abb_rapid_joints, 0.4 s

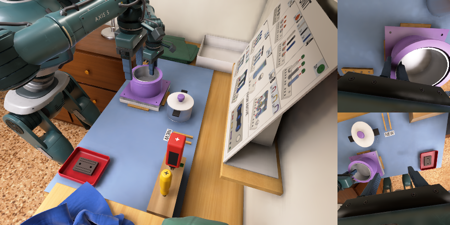R joints 115 22 -90 91 113 -98 71, 431 -49 293, 1 0 -100, 2 -100 0, 76. L joints 78 55 -78 117 85 -96 51, 400 218 105, 0 0 -100, -19 -98 0, 14. Torso joints 388. Base. Camera 662 -543 654, -15 68 -71, 96 28 7
T_ROB_R: MoveAbsJ [114.9,21.5,-89.7,91.3,113.1,-98.2,70.7], vmax, fine, tool0;
T_ROB_R: g_MoveTo 75.6;
T_ROB_L: MoveAbsJ [77.9,54.7,-77.5,117.4,85.0,-95.8,50.9], vmax, fine, tool0;
T_ROB_L: g_MoveTo 13.7;
Set_torso [388.4];
Set_base [0.0,0.0,0.0];

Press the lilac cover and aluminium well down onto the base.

T_ROB_R: MoveAbsJ [114.9,21.6,-89.7,91.4,113.1,-98.2,70.7], vmax, fine, tool0;
T_ROB_L: MoveAbsJ [78.3,54.7,-77.0,117.5,85.8,-96.1,50.9], vmax, fine, tool0;
T_ROB_L: g_MoveTo 0.8;
Set_base [0.0,-0.1,0.0];
